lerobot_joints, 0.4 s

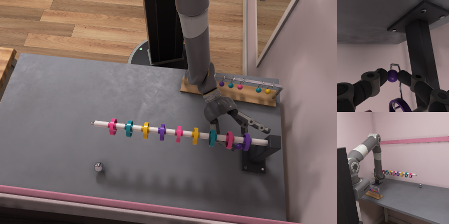R joints 8 60 10 109 -4 -62 -66, 772 91 919, 87 30 -39, -24 95 19, 14, tips 0 -20 175, 30 108 170, 0 17 178, -30 106 172. Torso joints 858. Base. Camera 957 -191 1784, -37 7 -92, 20 98 0
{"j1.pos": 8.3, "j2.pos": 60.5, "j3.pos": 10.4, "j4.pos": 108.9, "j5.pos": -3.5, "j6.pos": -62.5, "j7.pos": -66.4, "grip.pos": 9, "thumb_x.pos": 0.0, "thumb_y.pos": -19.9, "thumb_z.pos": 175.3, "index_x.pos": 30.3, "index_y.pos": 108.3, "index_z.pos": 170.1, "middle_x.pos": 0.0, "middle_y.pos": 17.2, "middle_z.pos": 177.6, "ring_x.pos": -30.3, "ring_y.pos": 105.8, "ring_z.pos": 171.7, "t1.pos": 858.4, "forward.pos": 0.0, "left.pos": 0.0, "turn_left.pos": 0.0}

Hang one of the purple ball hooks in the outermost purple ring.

{"j1.pos": 8.7, "j2.pos": 61.9, "j3.pos": 10.6, "j4.pos": 108.1, "j5.pos": -3.6, "j6.pos": -63.9, "j7.pos": -66.0, "grip.pos": 0, "thumb_x.pos": 0.0, "thumb_y.pos": -9.7, "thumb_z.pos": 171.5, "index_x.pos": 30.3, "index_y.pos": 108.9, "index_z.pos": 169.8, "middle_x.pos": 0.0, "middle_y.pos": 2.1, "middle_z.pos": 171.6, "ring_x.pos": -30.3, "ring_y.pos": 109.0, "ring_z.pos": 169.2, "t1.pos": 858.6, "forward.pos": -0.2, "left.pos": 0.0, "turn_left.pos": 0.0}
